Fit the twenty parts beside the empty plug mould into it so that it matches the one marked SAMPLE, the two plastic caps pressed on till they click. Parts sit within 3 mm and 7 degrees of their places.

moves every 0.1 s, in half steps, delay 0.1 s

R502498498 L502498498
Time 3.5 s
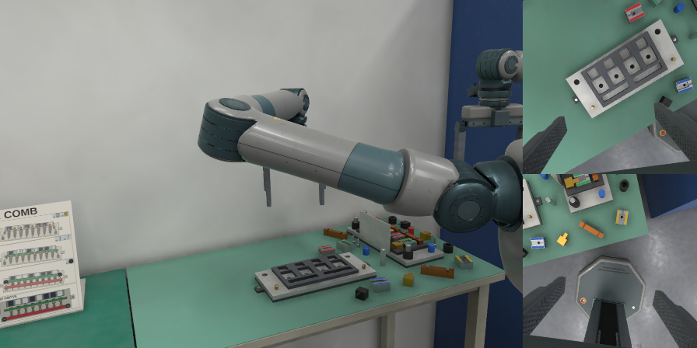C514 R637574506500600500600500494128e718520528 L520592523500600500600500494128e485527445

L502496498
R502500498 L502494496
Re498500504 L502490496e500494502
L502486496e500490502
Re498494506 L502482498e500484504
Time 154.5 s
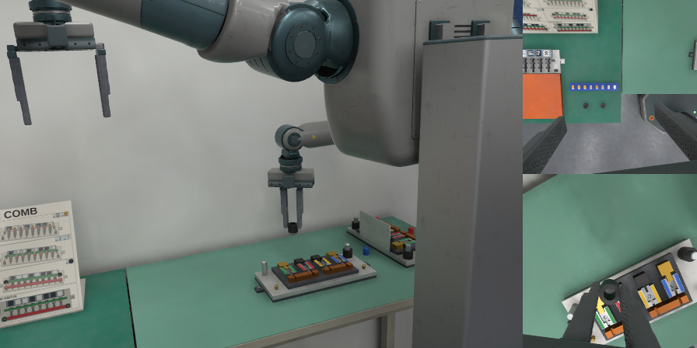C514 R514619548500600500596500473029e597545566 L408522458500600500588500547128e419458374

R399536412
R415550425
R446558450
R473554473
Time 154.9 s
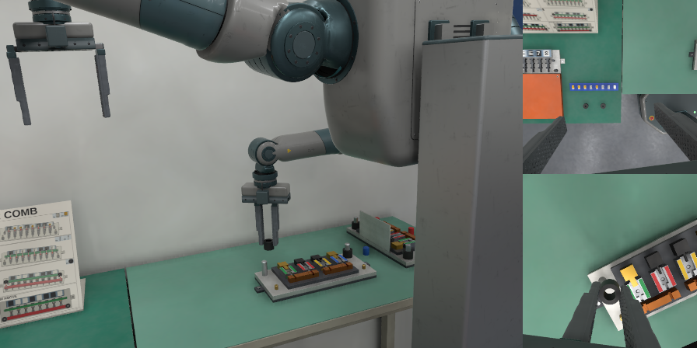C514 R499626535501600500596499473029e582549559 L408522458500600500588500547128e419458374

R492538492
hold
hold
R502498500
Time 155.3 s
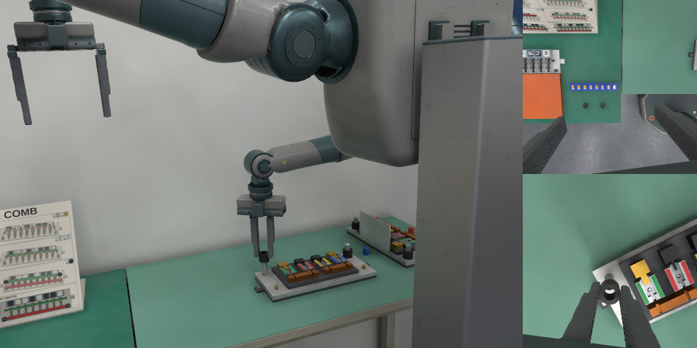C514 R497632533500600500596500473029e579553555 L408521458500600500588500547128e419457374

hold
hold
hold
R504496500
R506496500
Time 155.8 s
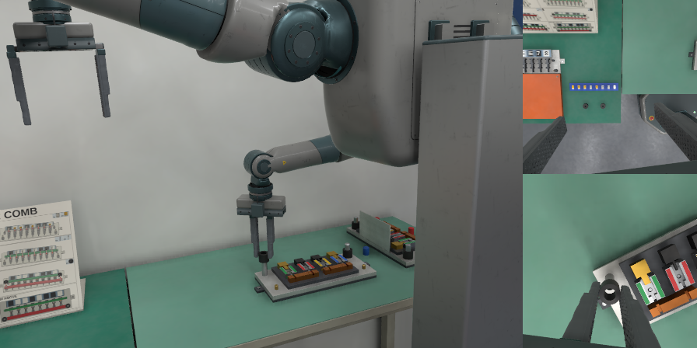C514 R497632533500600500596500473029e579553555 L408522458500600500588500547128e419458374

hold
hold
hold
R502498500
R500500502
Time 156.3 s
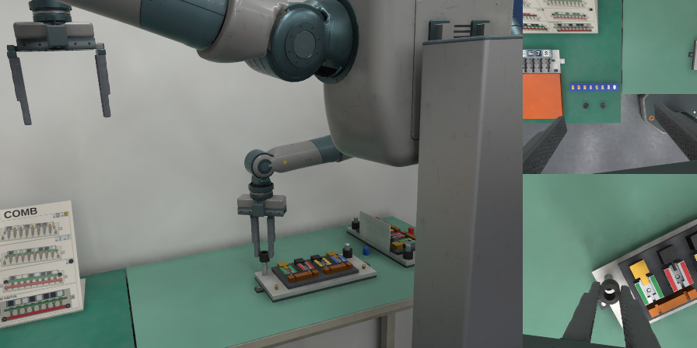C514 R497632533500600500596500473029e579553556 L408522458500600500588500547128e419458374

R500502504
R500506504
R502510502
R502512500
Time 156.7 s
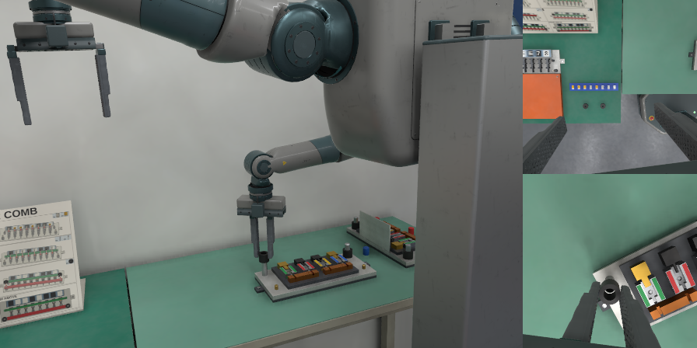C514 R497633534500600500596500473029e579553555 L408522458500600500588500547128e419458374

R502512498
R502512498
R504512498
R504512500
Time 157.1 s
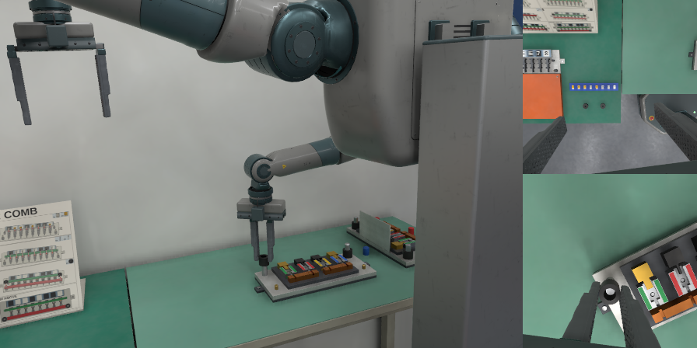C514 R497636534500600500596500473029e579554555 L408522458500600500588500547128e419458374

R502512500
R502512500
R502512498
R504510498
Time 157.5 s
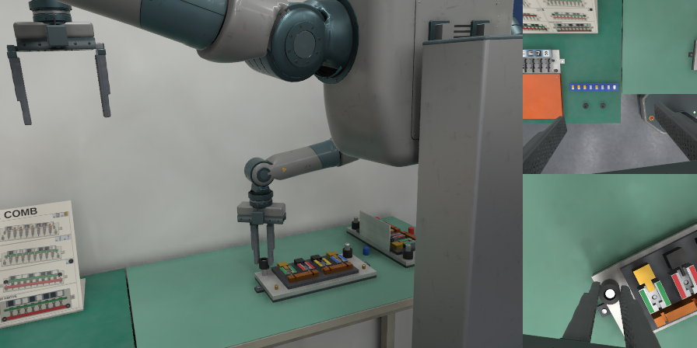C514 R497638534500600500596500473029e579555553 L408522458500600500588500547128e419458374

R504510500
R502512500
R502512500
R502512498
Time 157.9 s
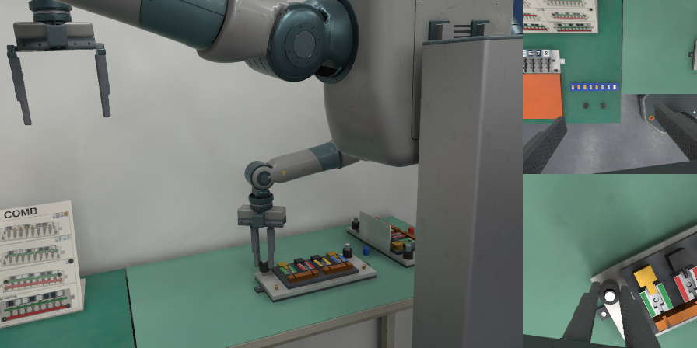C514 R497641534500600500596500473029e579556553 L408522458500600500588500547128e419458374

R502510498
R502512498
R502510500
R504508500
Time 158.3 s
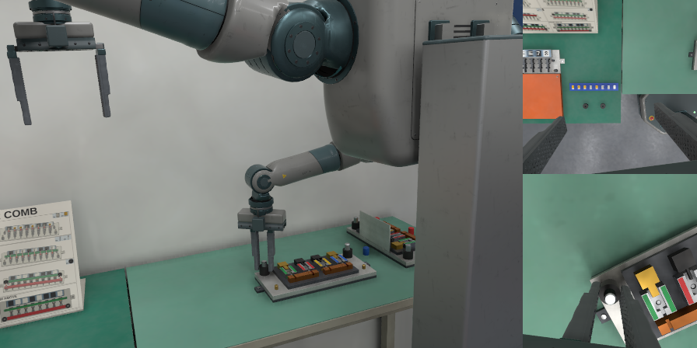C514 R497643534500600500596500473029e578557552 L408522458500600500588500547128e419458374

hold
hold
R502500498500500500510
R502500498500500500507
hold
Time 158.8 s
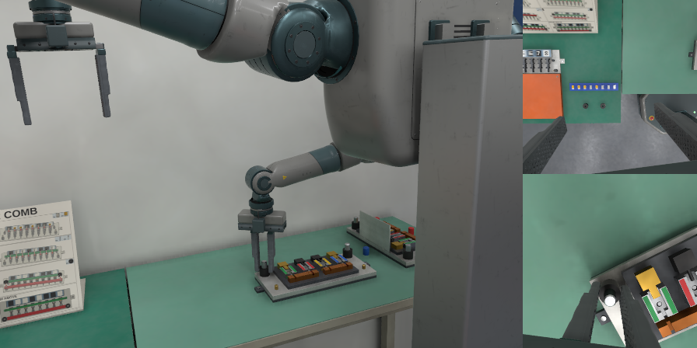C514 R497644534500600500596500473034e578557552 L408522458500600500588500547128e419458374

hold
R502494500
R502472500
R504446500
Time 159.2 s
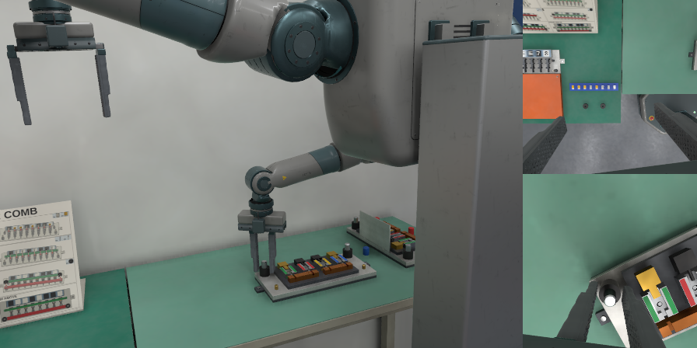C514 R497644534500600500596500473036e578557552 L408522458500600500588500547128e419458374

R514416507e511474526
R529402515e525466539
R561406532
R590424547
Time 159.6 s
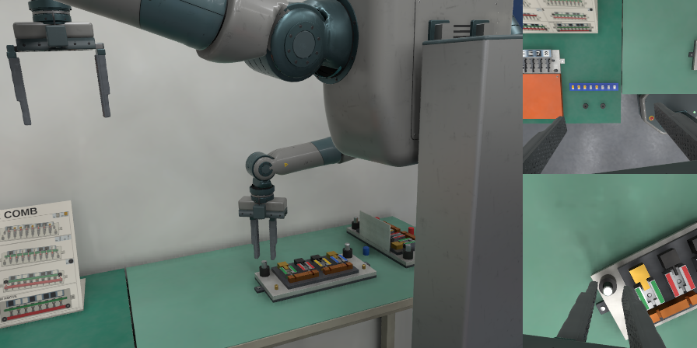C514 R498632535499600500596501473036e581553556 L408522458500600500588500547128e419458374

R616446560
R627464569500500498504
R633480571
R633490571
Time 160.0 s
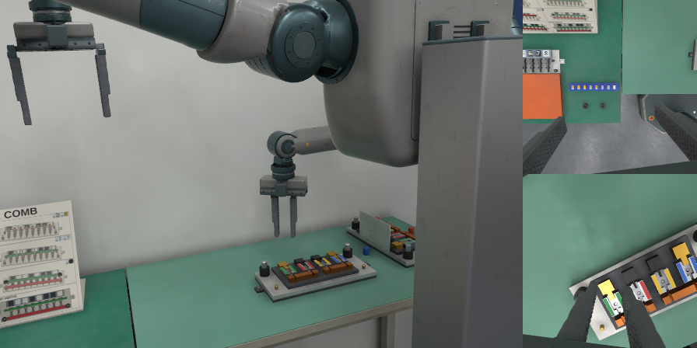C514 R516621545499600500596501473040e599547566 L408521458500600500588500547128e419458374

R633496571
R633498571
R635498571
R635498571
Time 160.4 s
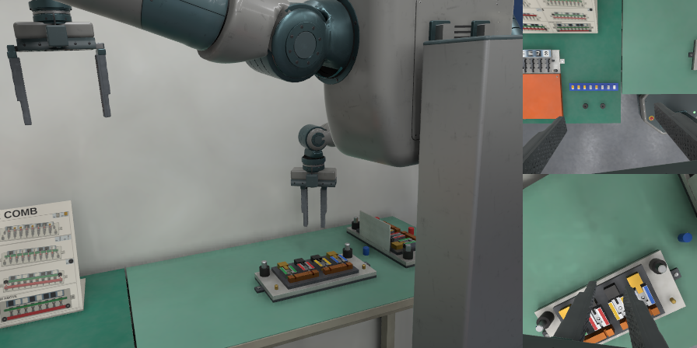C514 R539620557500600500596500473040e623541571 L408522458500600500588500547128e419458374

R635498571
R633498571
R633498571
R631498573
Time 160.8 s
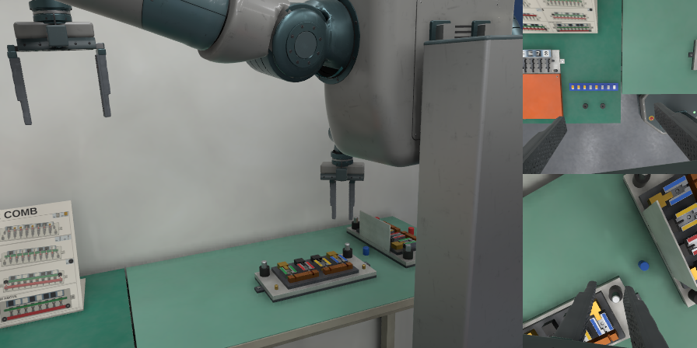C514 R565620571500600500596500473040e651533568 L408521458500600500588500547128e419458374

R631498573
R633500573
R633500571
R633502571
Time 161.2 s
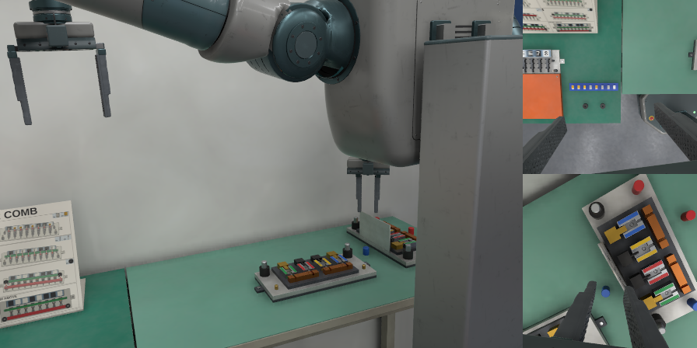C514 R588620584500600500596500473040e669525563 L408521458500600500588500547128e419458374

R631506571
R629518571
R624538567
R616558562
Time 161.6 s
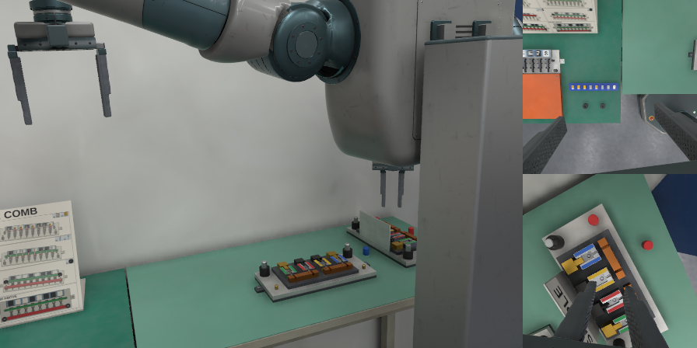C514 R611622597500600500596500473040e680520557 L408521458500600500588500547128e419458374

R592580550
R567594535
R537590519
R518572509
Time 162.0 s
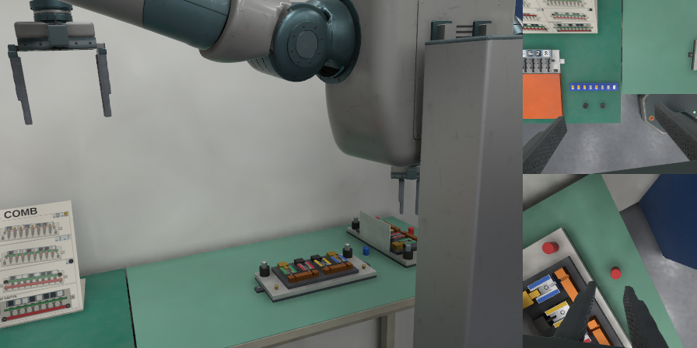C514 R626634604500600499596500473040e680523556 L408521458500600500588500547128e419458374

R506542500
R502518498
hold
hold
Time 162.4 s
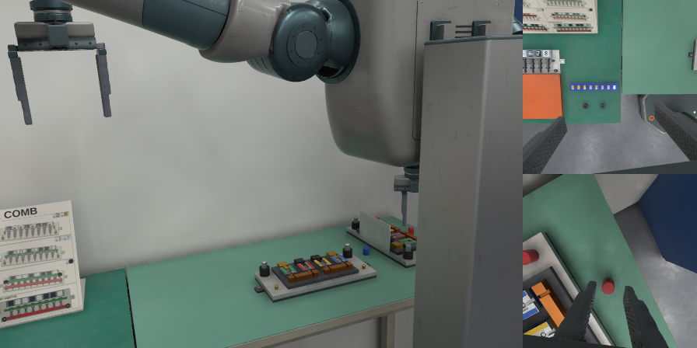C514 R628644606500600500596500473040e678528556 L408521458500600500588500547128e419458374

hold
hold
hold
R498498498
R498498498
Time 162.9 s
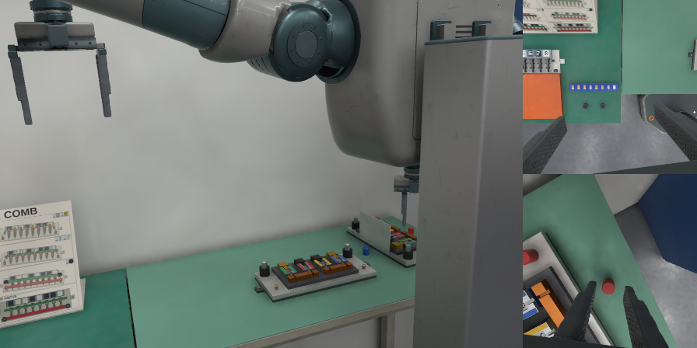C514 R628644606500600500596500473040e678528556 L408521458500600500588500547128e419458374

hold
hold
R500510500
R498522502
R498528502
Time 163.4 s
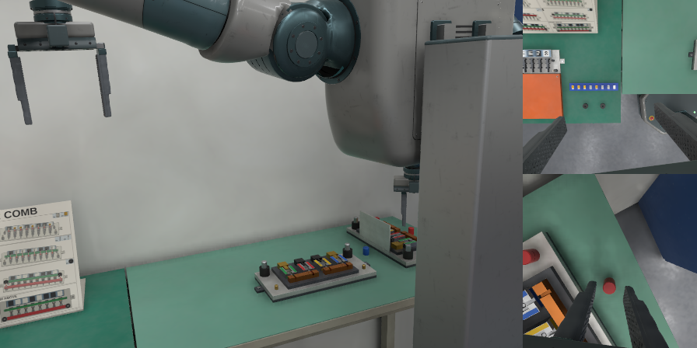C514 R627645606500600500596500473040e677529556 L408521458500600500588500547128e419458374

R500524500
hold
R502506498500500500460
hold
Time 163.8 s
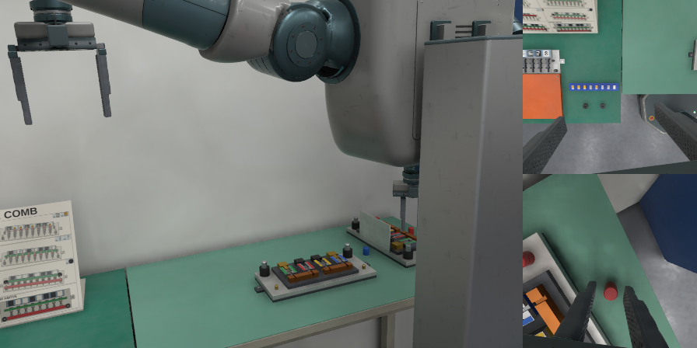C514 R627649606500600500596500473040e675531556 L408521458500600500588500547128e419458374

hold
hold
R500494498
R500472498
R498444496
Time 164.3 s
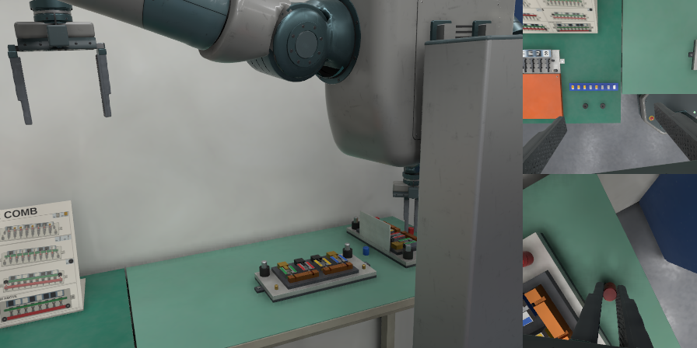C514 R627648606500600500596500473019e675530556 L408521458500600500588500547128e419458374

R492412488e530448499
R483390473
R466384453
R448392434
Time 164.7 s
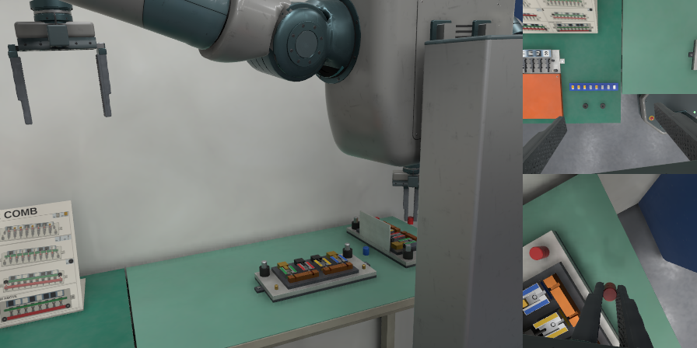C514 R626636604500600501596500473019e680523556 L408521458500600500588500547128e419458374

R431412415
R422434403
R412460393
R410478386
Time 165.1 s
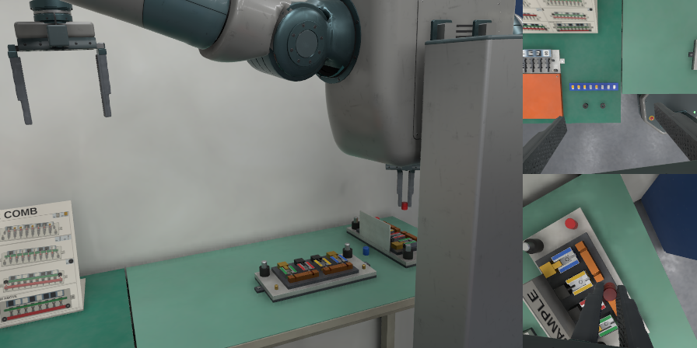C514 R615620591500600501596500473019e684518555 L408521458500600500588500547128e419458374

R408492384
R408496384
R408500386e435546528
R408502386e427550529
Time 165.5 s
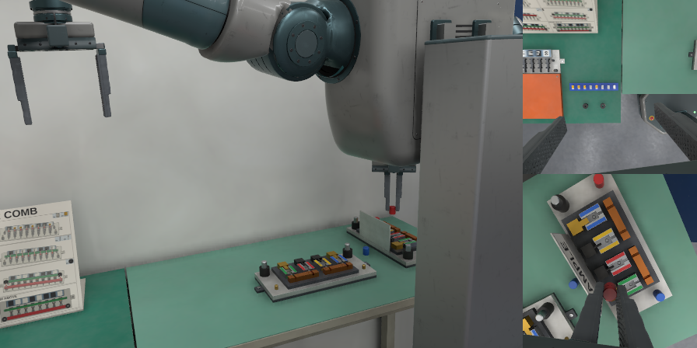C514 R596617569500600500596500473019e675525559 L408521458500600500588500547128e419458374

R408508386
R410518388
R416536393
R422556401
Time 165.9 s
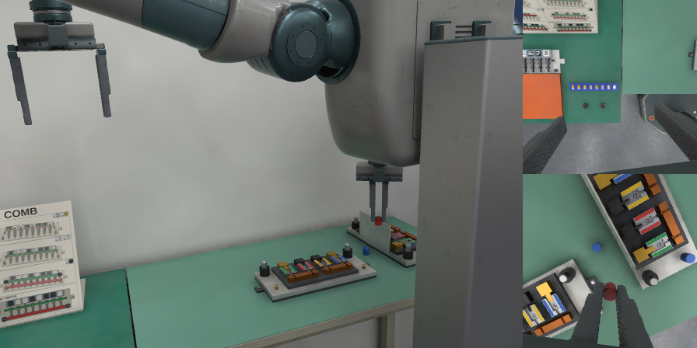C514 R582618552500600500596500473019e664533562 L408521458500600500588500547128e419458374

R439576420
R456588442
R477584467
R491566486
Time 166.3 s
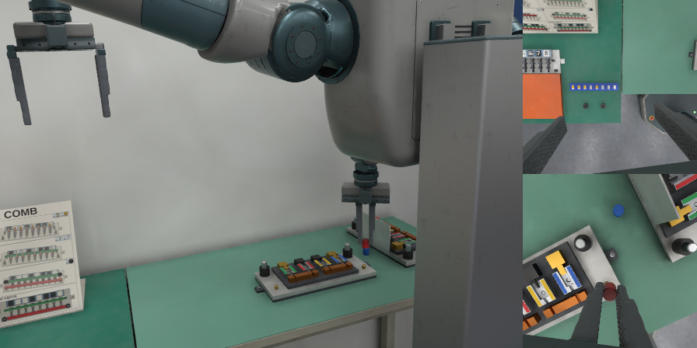C514 R570631538501600500596499473019e650548561 L408522458500600500588500547128e419458374

R500540496
R502518498
hold
hold
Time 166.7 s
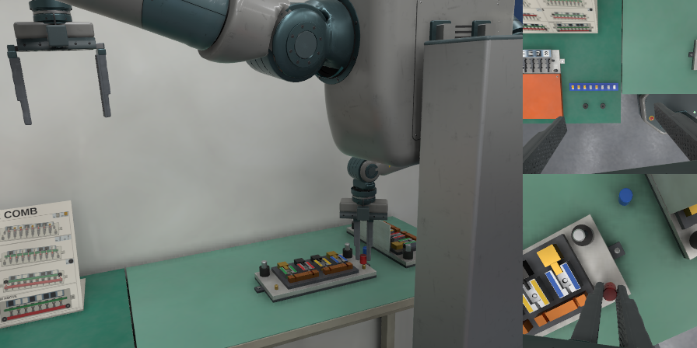C514 R568640536500600500596500473019e648552558 L408521458500600500588500547128e419458374

hold
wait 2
R504498500
R506498500
hold
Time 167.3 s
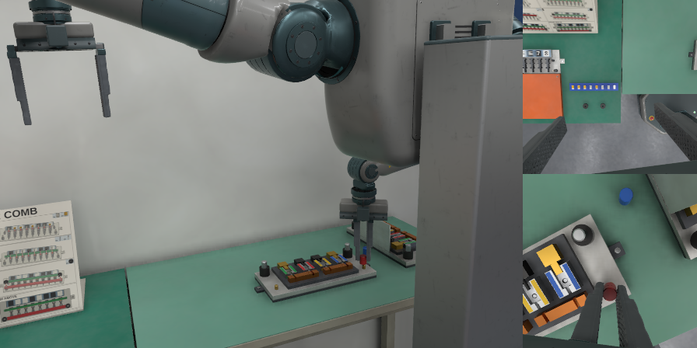C514 R568640536500600500596500473019e648552558 L408522458500600500588500547128e419458374

hold
R502500498
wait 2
R502502498
R502504498
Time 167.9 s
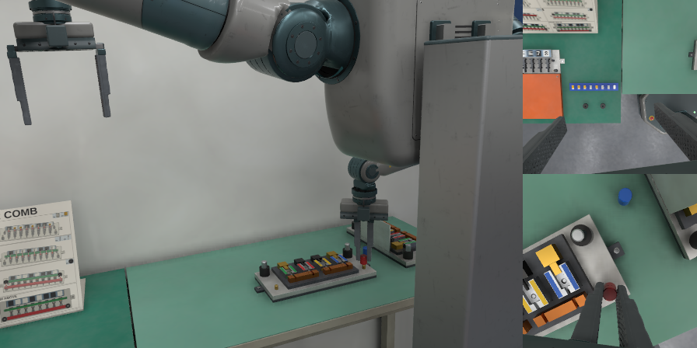C514 R569640536500600500596500473019e648552558 L408522458500600500588500547128e419458374

R502508498
R504510498
R504512500
R502514500
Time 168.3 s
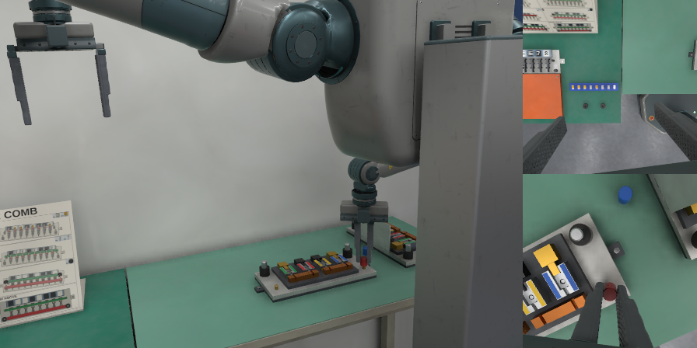C514 R569641536500600500596500473019e648553558 L408522458500600500588500547128e419458374

R502514500
R502514498
R502512500
R502512500
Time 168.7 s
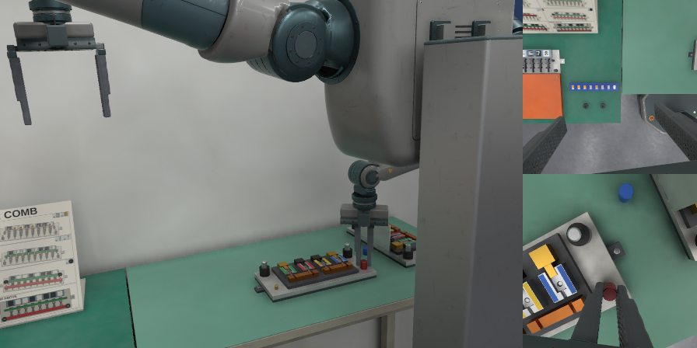C514 R569644536500600500596500473019e648554557 L408521458500600500588500547128e419458374

R502514500
R502514500
R502512500
R502506500
R502500500
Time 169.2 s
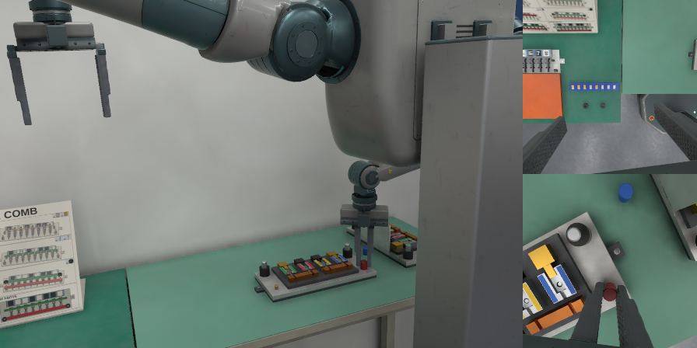C514 R569644536500600500596500473019e648554557 L408522458500600500588500547128e419458374

R502496500
R502492500
hold
hold
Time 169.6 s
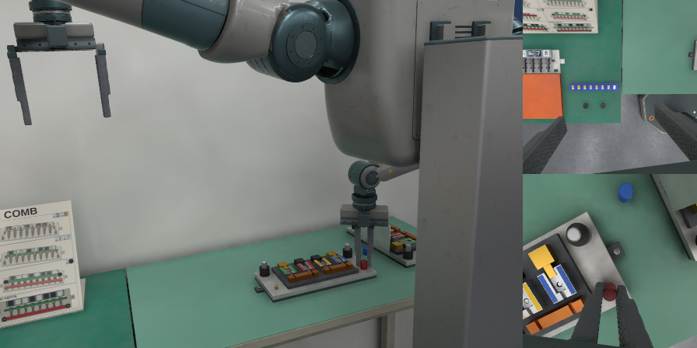C514 R569644536500600500596500473019e648554557 L408522458500600500588500547128e419458374

R502498498
hold
hold
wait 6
R502498500500500500510
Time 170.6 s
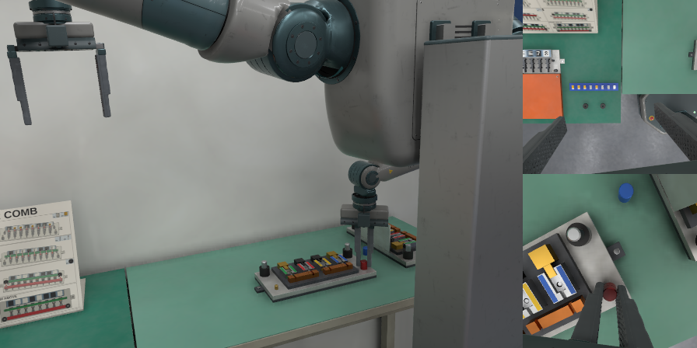C514 R569644536500600500596500473019e648554557 L408522458500600500588500547128e419458374

R502498500500500500507
hold
hold
R504488502
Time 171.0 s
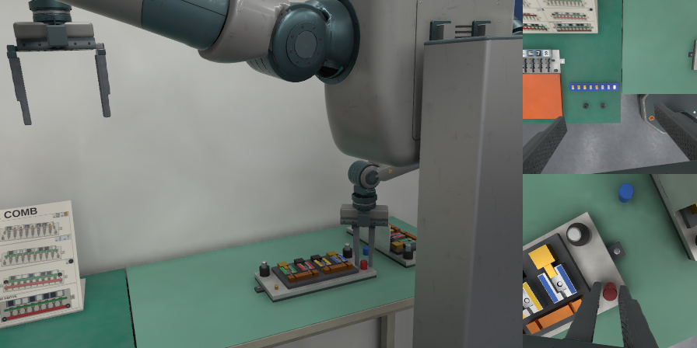C514 R569644536500600500596500473026e648554557 L408522458500600500588500547128e419458374

R504466504500502500500
R509454524500510500500
R516460553500520500500
R529476587500532500514
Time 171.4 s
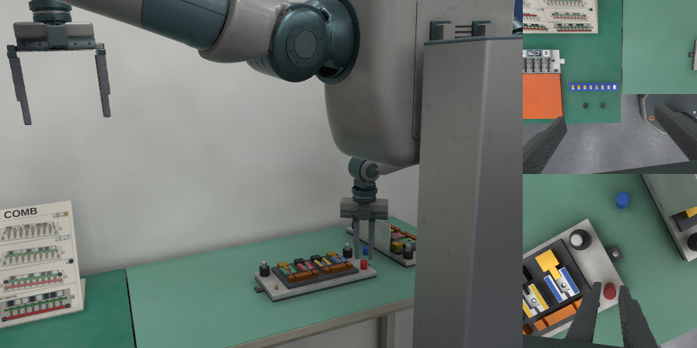C514 R570638540500600500595500468026e650551559 L408522458500600500588500547128e419458374

R536488615500538500500
R539498626500542502500
R537510624500542502500
R532522599502536502500
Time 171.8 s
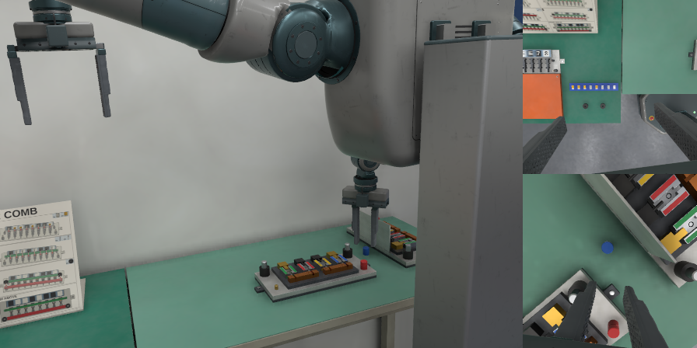C514 R575637558500600500586500449040e656545560 L408521458500600500588500547128e419458374

R521534567502526500500
R513534535502516500500
hold
hold
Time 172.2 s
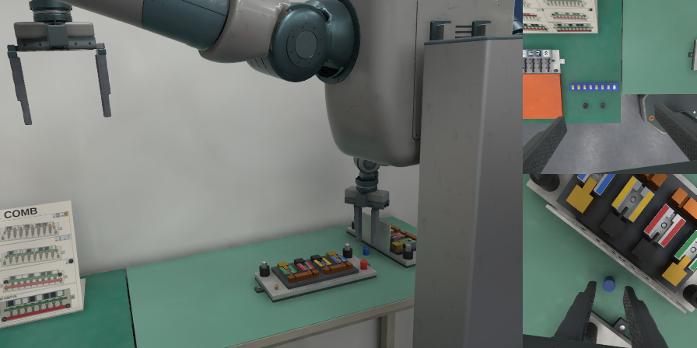C514 R579642569500600500577500436040e658545559 L408521458500600500588500547128e419458374

R502500500
hold
hold
R502514500
R502528500
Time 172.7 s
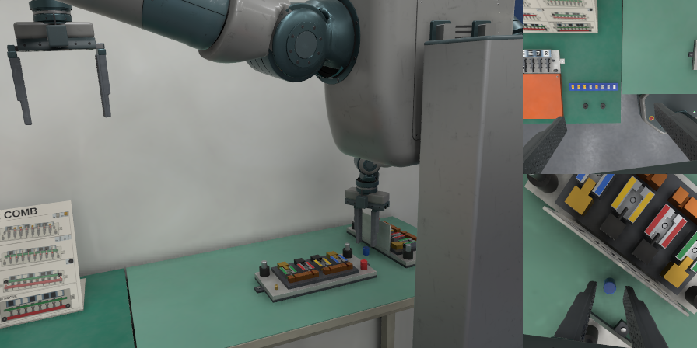C514 R579643570500600501577500436040e658545559 L408521458500600500588500547128e419458374

R502532500
R502526500
R502516498
R502508498500500500460
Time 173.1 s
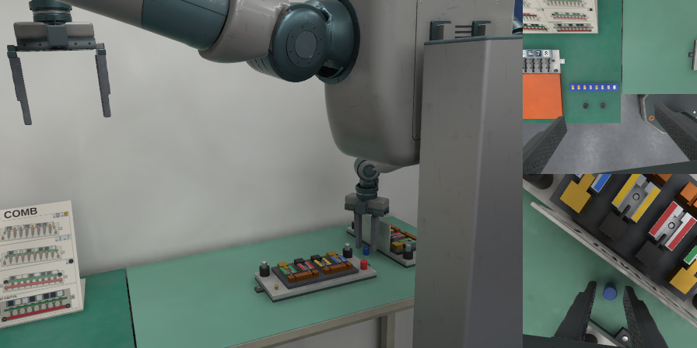C514 R579648570500600500577500436040e656547558 L408522458500600500588500547128e419458374

hold
hold
hold
R502494498
R500474496
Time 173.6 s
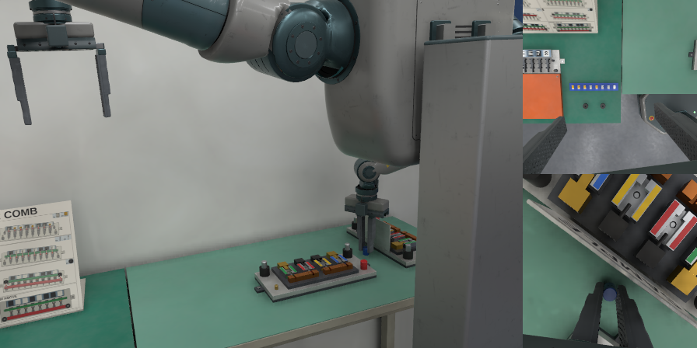C514 R579649570500600500577500436019e656548558 L408521458500600500588500547128e419458374

R494448494
R477422479
R455408462
R428416443
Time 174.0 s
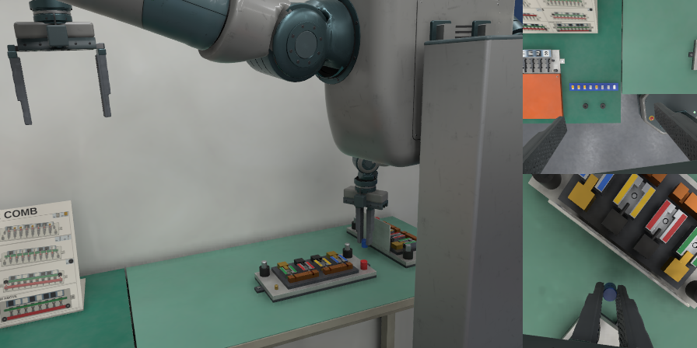C514 R576639568500600501577501436019e657545559 L408521458500600500588500547128e419458374

R409434426
R395456416
R391472412
R389486410
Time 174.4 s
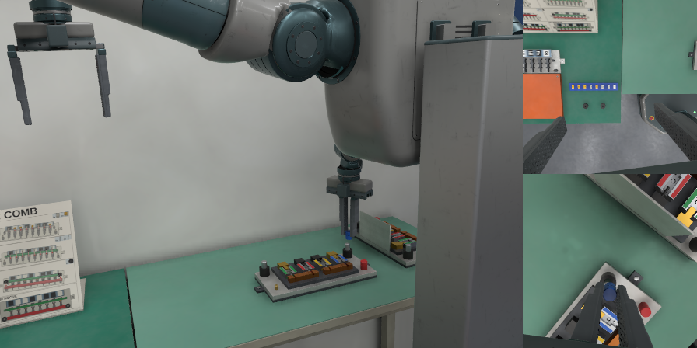C514 R560629555500600501577500436019e646547563 L408522458500600500588500547128e419458374

R387494410
R387498408
R387498410
R387498408
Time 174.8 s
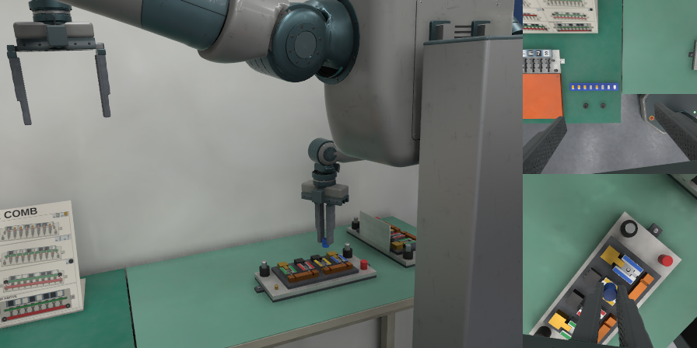C514 R540628540500600500577500436019e624555562 L408522458500600500588500547128e419458374

R387502410
R387508410
R389516412
R401530418
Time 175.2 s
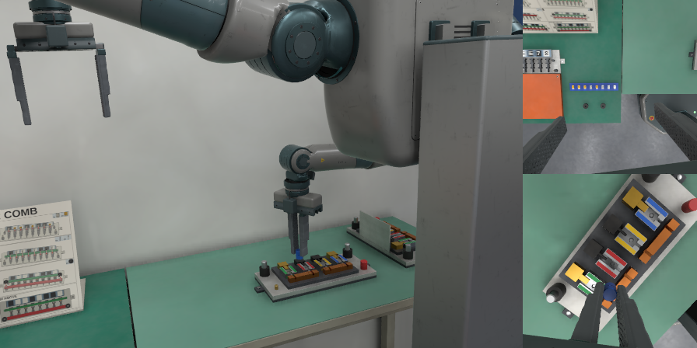C514 R519629524501600500577500436019e601562556 L408522458500600500588500547128e419458374

R417544429
R446550452
R471548475
R492534492
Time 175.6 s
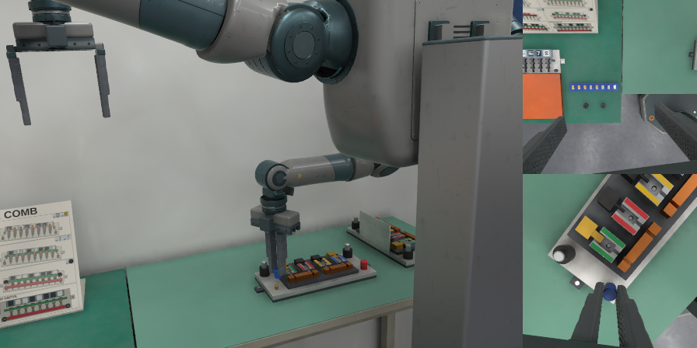C514 R505636513501600501577500436019e584566546 L408522458500600500588500547128e419457374

hold
hold
hold
hold
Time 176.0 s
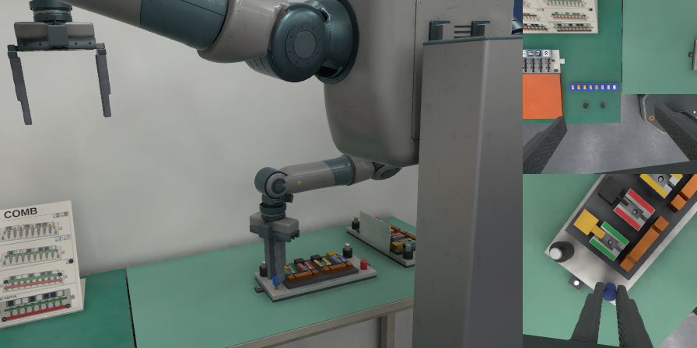C514 R505640513500600500577500436019e583568544 L408521458500600500588500547128e419457374

hold
R502500500
R502502500
R502506500
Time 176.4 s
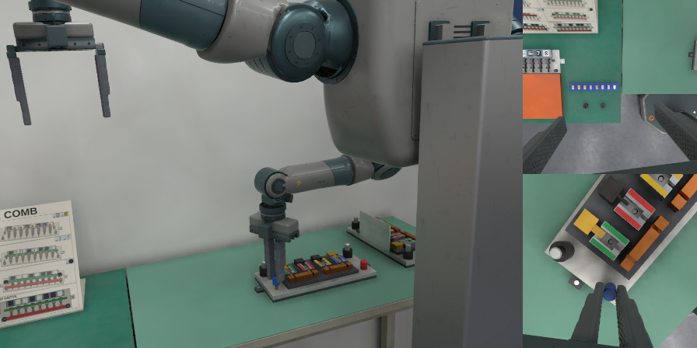C514 R504640513500600500577500436019e583568544 L408522458500600500588500547128e419458374

R502510500
R502512500
R502512500
R502512500
